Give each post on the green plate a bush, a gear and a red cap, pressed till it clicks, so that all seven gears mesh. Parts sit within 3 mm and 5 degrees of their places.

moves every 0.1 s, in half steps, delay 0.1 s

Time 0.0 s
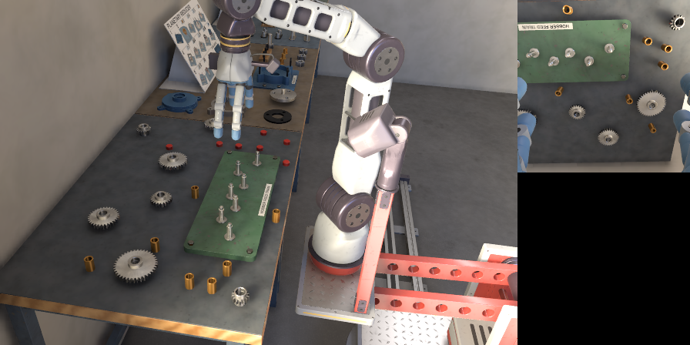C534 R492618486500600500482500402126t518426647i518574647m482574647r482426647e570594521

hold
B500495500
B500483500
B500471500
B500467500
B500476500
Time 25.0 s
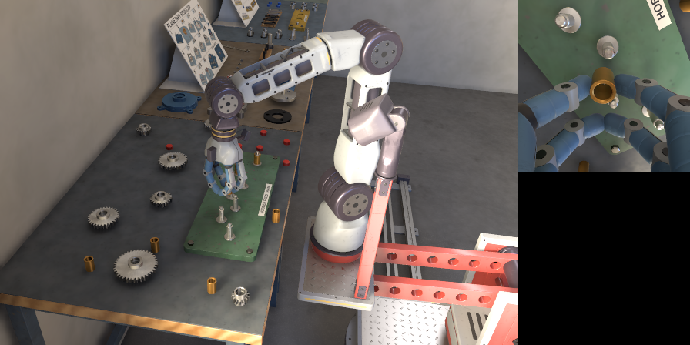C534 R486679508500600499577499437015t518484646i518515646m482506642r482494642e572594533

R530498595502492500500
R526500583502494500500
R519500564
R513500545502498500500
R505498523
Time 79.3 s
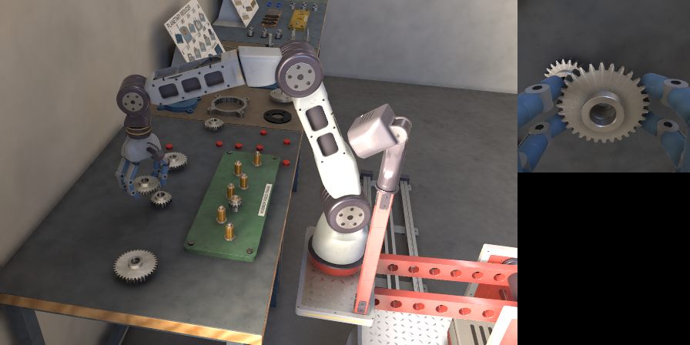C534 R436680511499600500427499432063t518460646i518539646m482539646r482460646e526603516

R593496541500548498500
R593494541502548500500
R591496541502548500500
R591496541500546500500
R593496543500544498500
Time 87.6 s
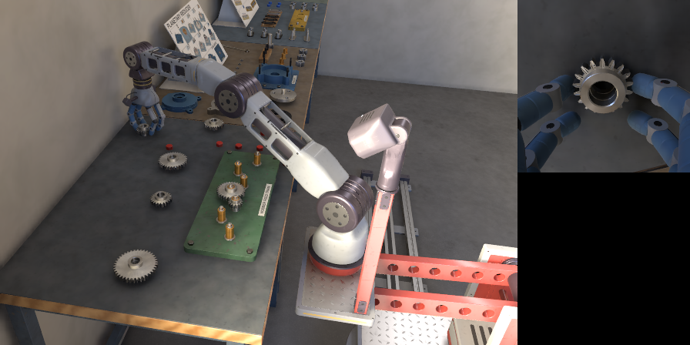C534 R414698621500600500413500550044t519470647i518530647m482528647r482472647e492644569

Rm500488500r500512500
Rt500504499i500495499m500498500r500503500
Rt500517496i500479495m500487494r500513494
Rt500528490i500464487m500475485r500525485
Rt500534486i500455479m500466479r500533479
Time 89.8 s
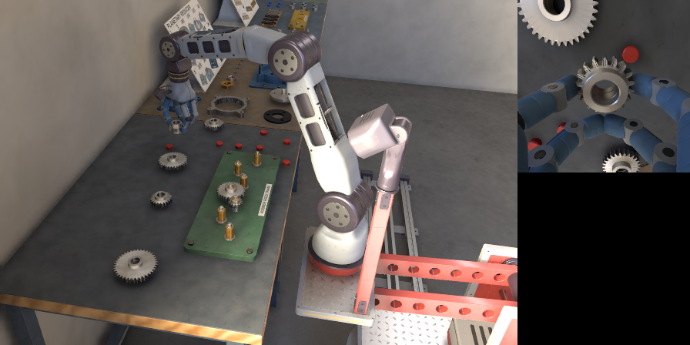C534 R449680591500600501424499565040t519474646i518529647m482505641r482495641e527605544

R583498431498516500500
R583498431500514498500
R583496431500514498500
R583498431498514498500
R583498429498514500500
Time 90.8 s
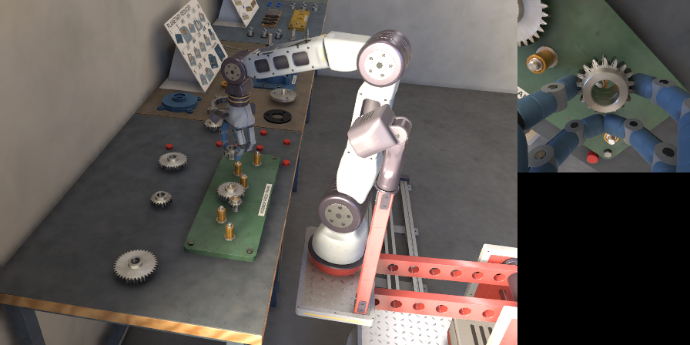C534 R495680553500600500444500583040t519474646i518529647m482505641r482495641e575595516

R551502458
R534504473498504498500
R516504488
R503500495
hold
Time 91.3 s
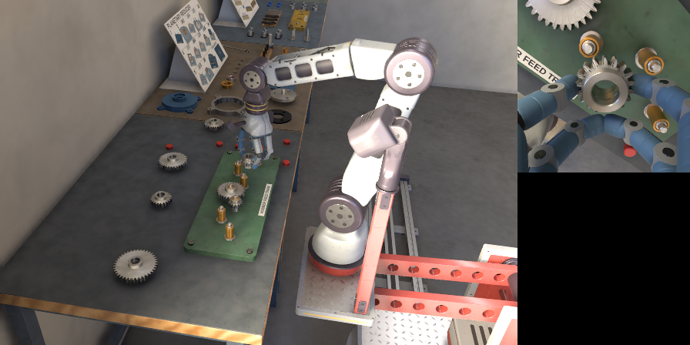C534 R505681545500600500447500585040t519474646i518529647m482505641r482495641e590597510

hold
R489504477
R480512458
R483516466500498502500
R494514485
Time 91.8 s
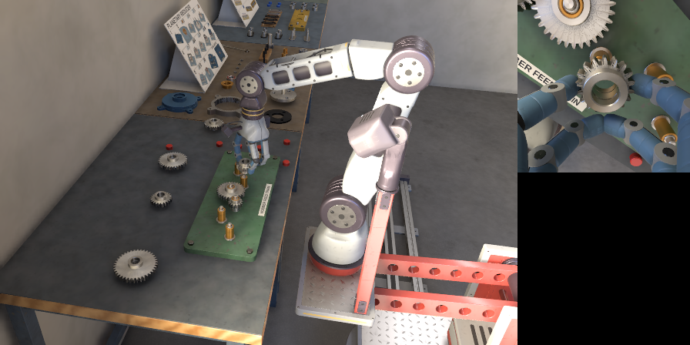C534 R502683539500600500447500585040t519474646i518529647m482505641r482495641e589597512

R499516496
R500518500
R500516500
R500512500
R500506500
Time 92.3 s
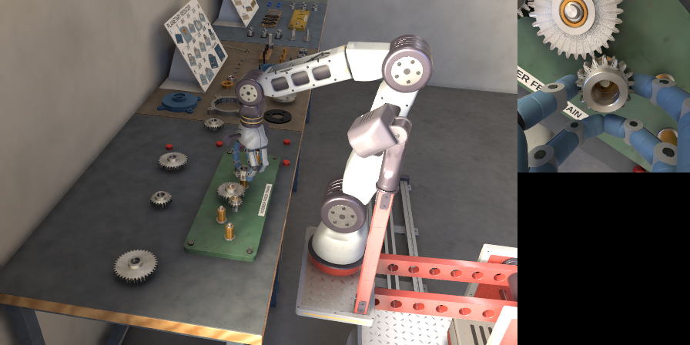C534 R501687538499600500446500584040t519474646i518529647m482505641r482495641e588597513

hold
hold
R500510500
R500522500
R500526500
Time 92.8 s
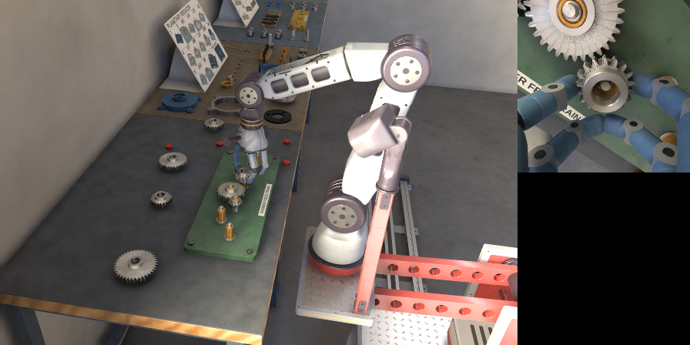C534 R501690538499600500446500584040t519474646i518529647m482505641r482495641e588596514

R500520500
R500514500
R500508500
R500504500
hold
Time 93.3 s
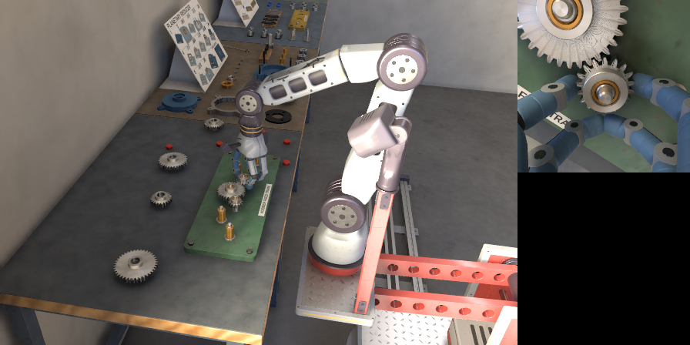C534 R501694538499600500446500584040t519474646i518529647m482505641r482495641e586596514

hold
Rt500523491i501465486m500483490r500517490
Rt500508498i500487497m500494497r500506497
Rt500499500i500500501m500500501r500500501
Ri500501500m500501500r500499500
hold
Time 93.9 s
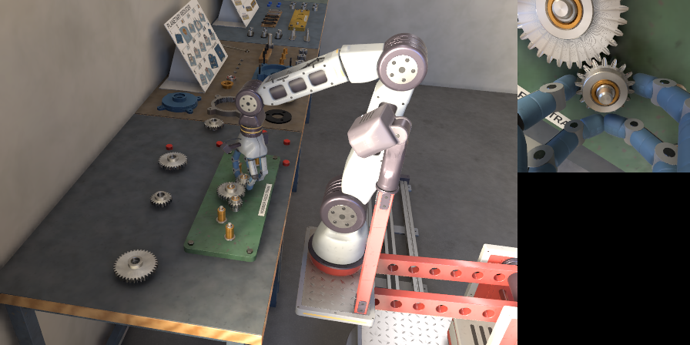C534 R501694538499600500446500584043t519472647i518531647m482506641r482494641e586596514

Rt500500499i500500499m500500499r500500499
R500498500t500498500i500502500m500502500r500498500
R500492500t500494500i500505500m500511502r500489502
R500472500t500489500i500509499m500521504r500479504
R495452497t500489500i500510499m500526504r500474504
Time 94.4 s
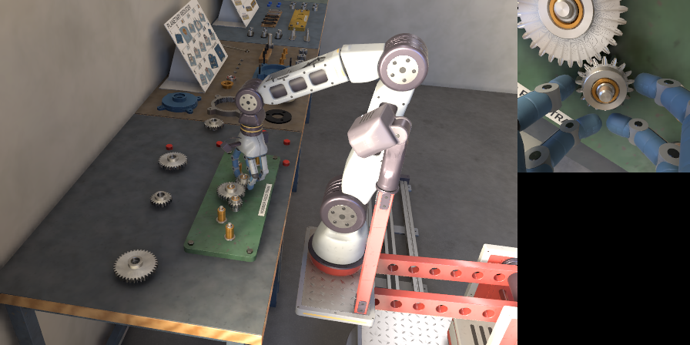C534 R501693538499600500446500584052t519467646i518535647m482512643r482487643e586596514

R478444473500498498500t500489500i500511500m500525503r500476503
R458450446500494498500t500490500i500511500m500520501r500480501
R441472426500490500500t500489500i500511500m500516500r500484500
R433490415500488500500t500489500i500511500m500514500r500486500
R430500411500488500500t500489500i500511500m500513500r500487500
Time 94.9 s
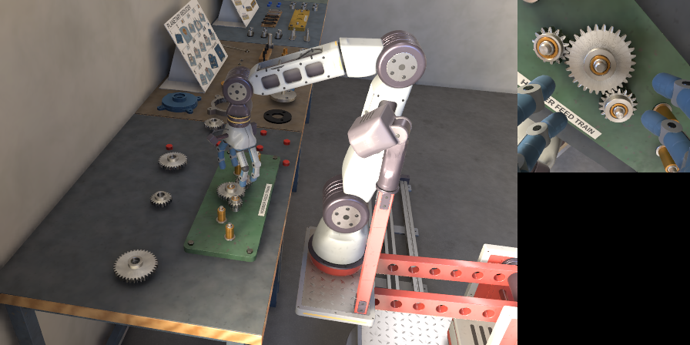C534 R491681526500600500442500581086t519450647i518551647m482545646r482455646e584596517

R431500413498486500500t500489500i500511500m500513500r500487500
R431502413498486500500t500490500i500512500m500512500r500488500
R428502411498486500500t500490500i500512500m500512500r500488500
R428502411498484500500t500491501i500511500m500511500r500488500
R431502413498484502500t499494500i500506500m500508500r500492500
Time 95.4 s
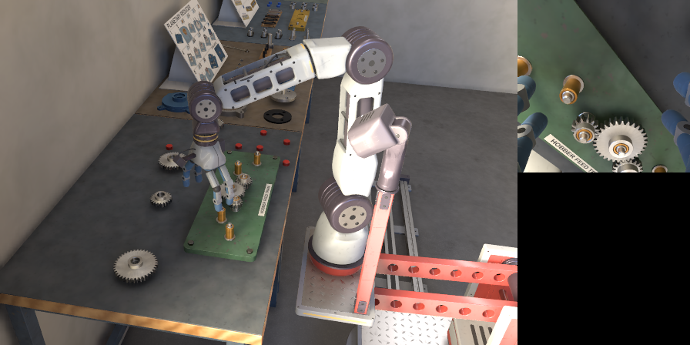C534 R472681502501600501432500573121t519433647i518570647m482564647r482436647e564594519

R431500413498486502500t499497500i500501500
R431500413498486500500t500500499i500498500
R431502413498486500500t500501500i500498500
R431502413498486500500i500498500
R431506413500486500500t500501500
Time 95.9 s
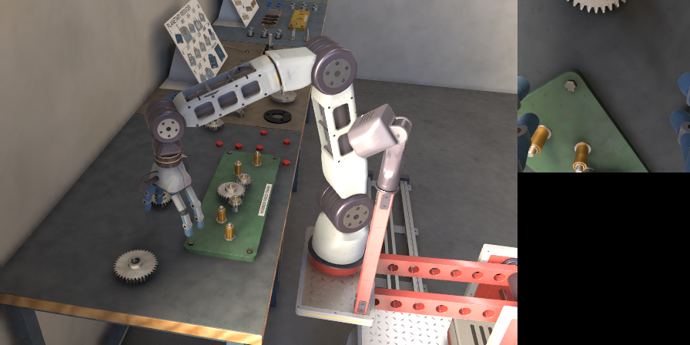C534 R454681478500600500422500563126t518429647i518572647m482570647r482430647e542598510

R433512415500488502500
R438524422498490502500
R448532435498490500500
R465538457
R482534476498496502500
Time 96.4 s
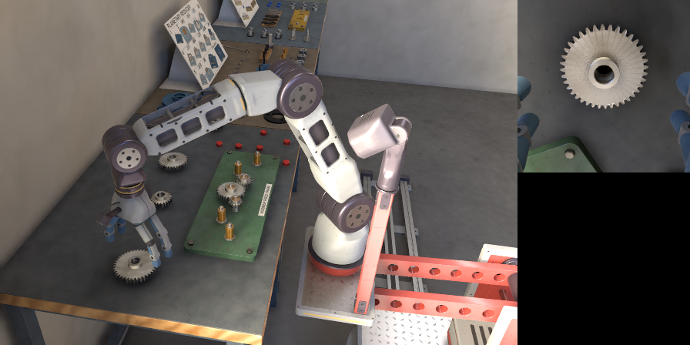C534 R437687457501600500416500555124t518430647i518570647m482570647r482430647e522607498

R493520491
R498506498500500500500
hold
hold
R500520502t500501500i500499500m500498500r500502500
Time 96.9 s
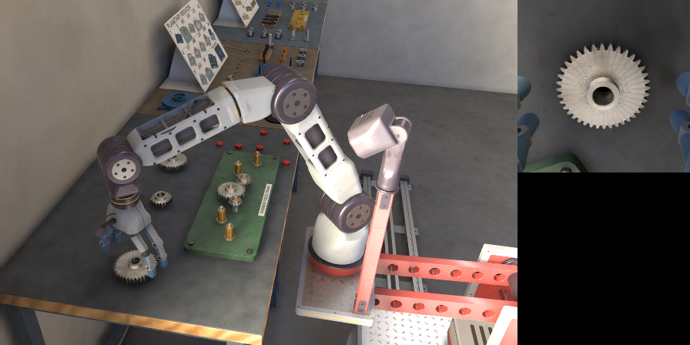C534 R436690455500600500416500554124t518430647i518570647m482570647r482430647e519609495

R502538502t500505500i500496500m500495500r500505500
R502538502t500508500i500493500m500492500r500508500
R502526500t500510500i500490500m500490500r500510500
R500516500t500509500i500490499m500489500r500511500
R500506500t500507500i500490499m500489500r500511500
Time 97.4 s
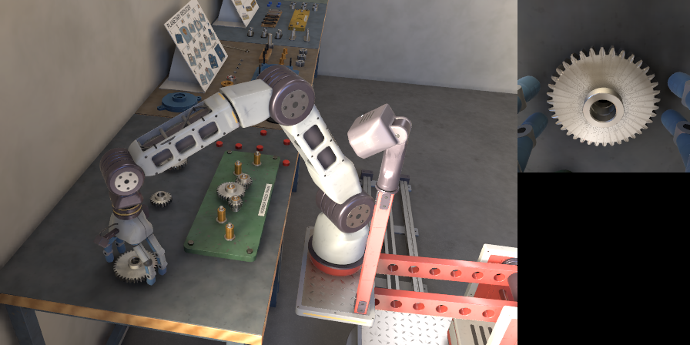C534 R436698456500600500416500554105t518440647i518561647m482560647r482440647e518610495

Rt500505500i500490500m500489500r500511500
R500502500t500505500i500490500m500490500r500510500
Rt500506500i500495500m500501500r500499500
Rt500503500i500499500m500499500r500501500
Rt500507501i500482500m500481500r500519500
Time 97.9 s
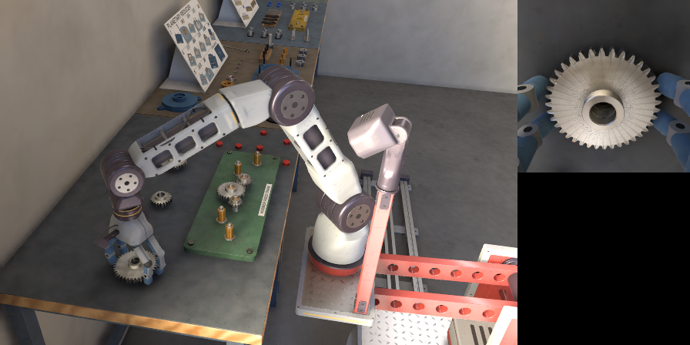C534 R436698456500600500416500554089t518447647i518552646m482553647r482447647e518610495

Rt500519500i500464496m500462495r500538495
Rt500530497i500451489m500451489r500550489
R500500500i500453490
R500496502i500455490
R503476506m500454490
R506452515500498500500
R516432540500494502500
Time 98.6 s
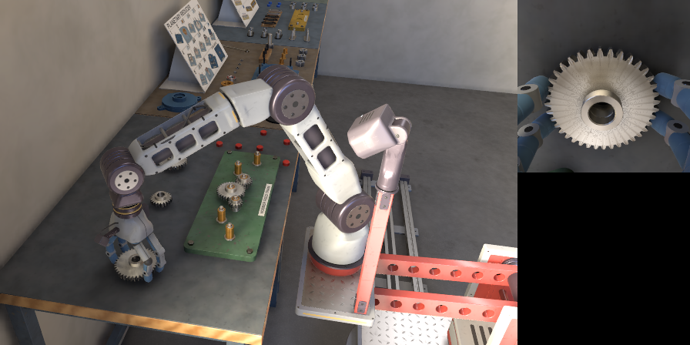C534 R437696457500600500416500554085t518448647i518549647m482549647r482448646e518610495

R528428565500490500500
R536438582500488500500
R540456591500488500500
R540470597500488500500
R540478597500488500500
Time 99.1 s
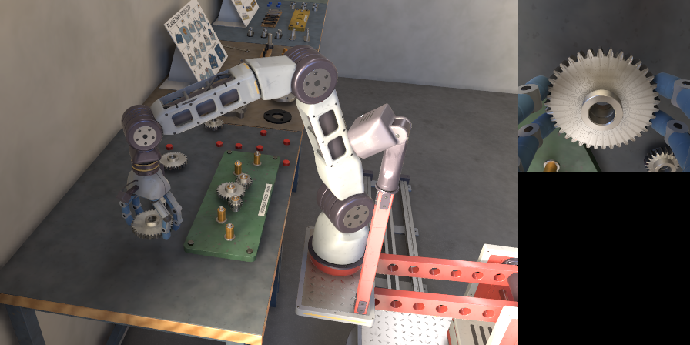C534 R445682477500600500411500545085t518448647i518549647m482549647r482448646e531602506

R542486597500486500500
R543490599502484500500
R543494599502484500500
R543496599500486500500
R541496599500486498500
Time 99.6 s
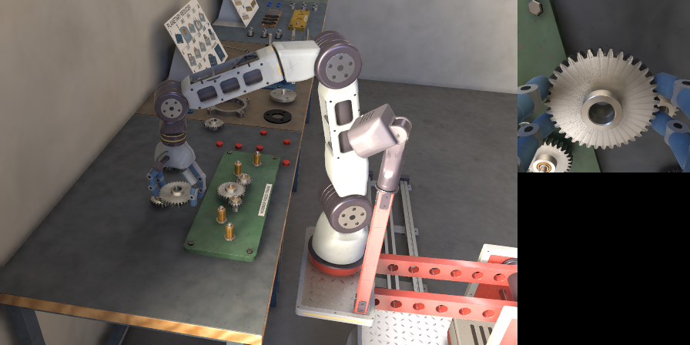C534 R457680503499600499405500532085t518448647i518549647m482549647r482448647e546597516

R541494599502484498500
R543496599502484500500
R543496599502486500500
R543496599502486500500
R543494599502486500500
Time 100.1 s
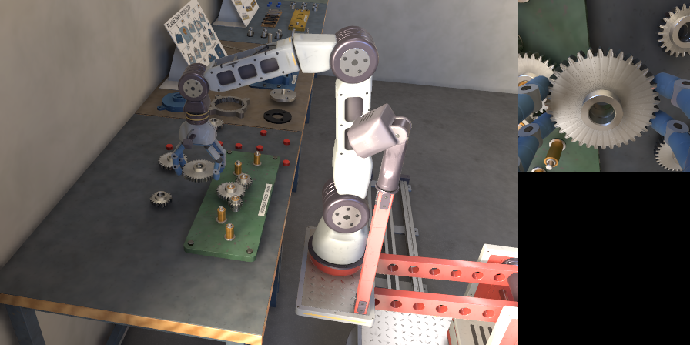C534 R468680531500600499402500519085t518448647i518549647m482549647r482448647e558595520

R543494599502488500500
R541496599500488500500
R538496592500490500500
R534496580502492500500
R525500561
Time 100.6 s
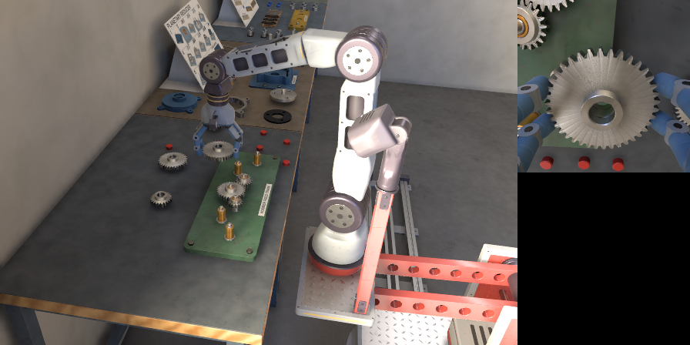C534 R479680556499600499400499508085t518448647i518549647m482549647r482448647e563594521

R516504540502496498500
R507502519
hold
hold
R500496500
R504496497
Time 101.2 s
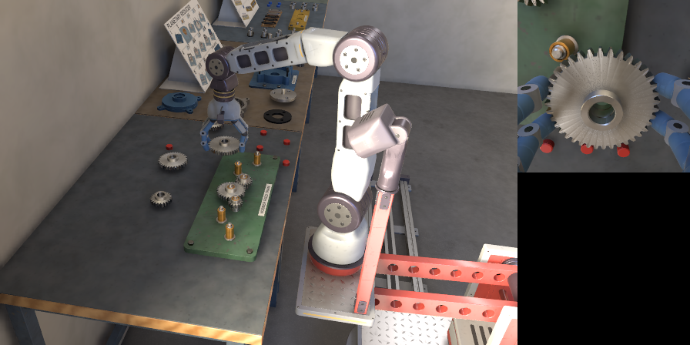C534 R482681564500600500400500505085t518448647i518549647m482549647r482448647e563595522

R519498481
R535500463500502500500
R542502454
R540502456
R528504472
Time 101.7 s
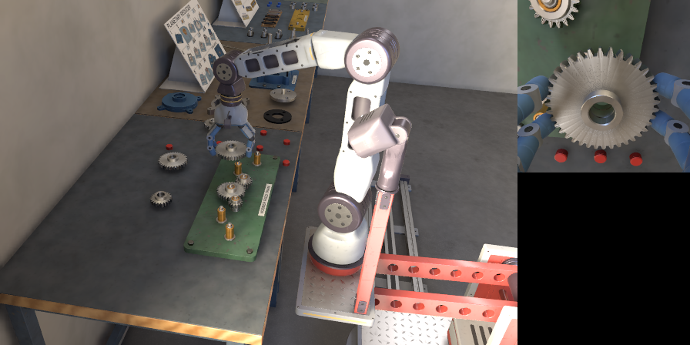C534 R488682557500600500400500506085t518448647i518549647m482549647r482448647e570594518

R512508488
R503514495
R500514498
R500512500
R500508502
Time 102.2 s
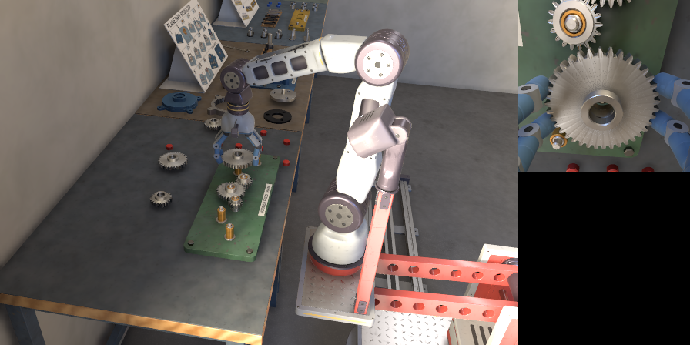C534 R492686553500600500400500506085t518448647i518549647m482549647r482448647e574595516

R500504500
hold
hold
hold
R500508500
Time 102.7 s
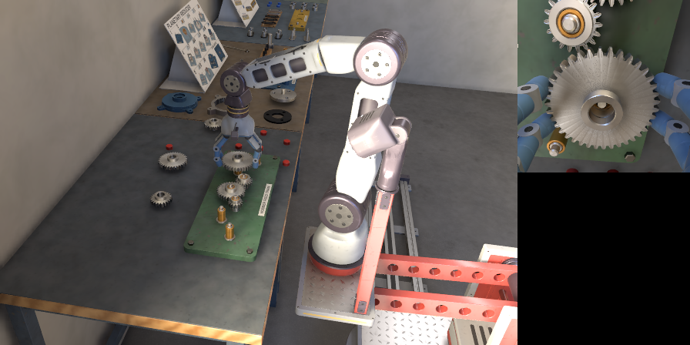C534 R492688553500600500400500506085t518448647i518549647m482549647r482448647e573595517

R500518500
R500522500
R500518500
R500512500
R500506500
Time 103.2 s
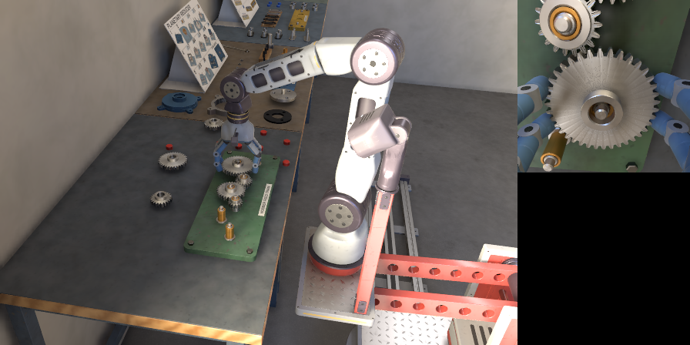C534 R492692553500600500400500506085t518448647i518549647m482549647r482448647e572594518

hold
hold
hold
R502498500t500515500i500476498m500476498r500526498
Rt500501500i500500501m500500501r500500501
R500498500500498500500t500499500i500501500m500501500r500499500
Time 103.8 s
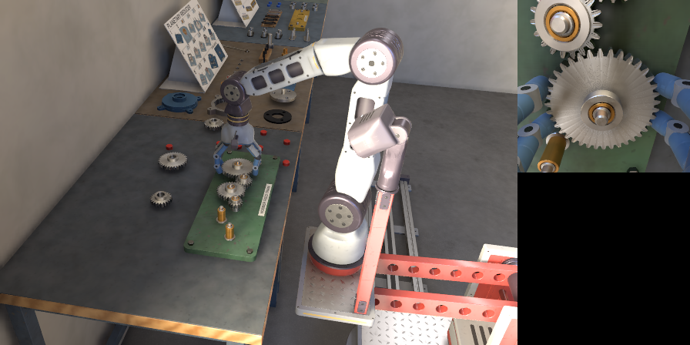C534 R492694553500600500400500506086t518448647i518550647m482550647r482448647e571594518

hold
Rt500499500i500500499m500500499r500500499
Rr500500501
R500498500t500496500i500504500m500504500r500496500
R500492500t500494499i500508500m500508500r500493500
R500472500500502500500t500496500r500495500
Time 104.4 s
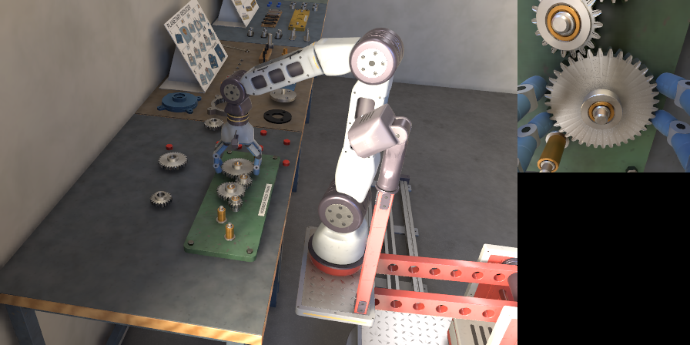C534 R492693553500600500400500505094t518443647i518553646m482553646r482443647e571594518

R499454506t500499500i500503500m500503500r500499500
R491448534500504500500t500501500r500502500
R481454565500506500500
R474472589500508500500t500501500
R470490601500510500500
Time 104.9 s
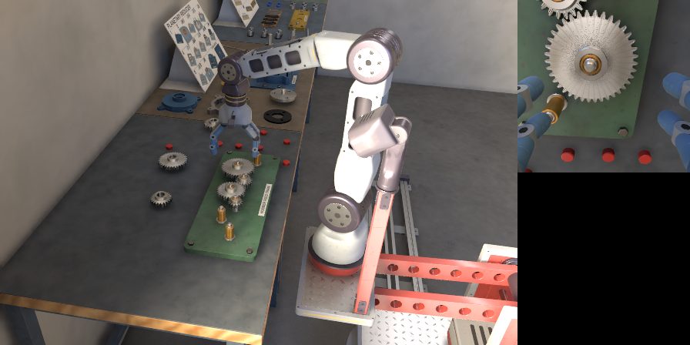C534 R489682563500600500400500509101t518442647i518558647m482558647r482441647e570594518

R469500608500512500500
R469502608502512500500
R469502606502512500500
R469502604502514500500
R471502605502514500500
